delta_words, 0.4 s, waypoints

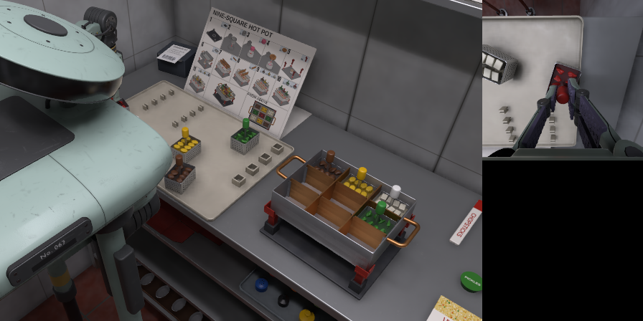R -369 851 1250, 0 100 0, -77 0 64, 18. Base. Camera 945, 3 66 75, 100 -4 0

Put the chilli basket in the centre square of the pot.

R right 20 up 92 near 15 cw 3 close 8 B500500500
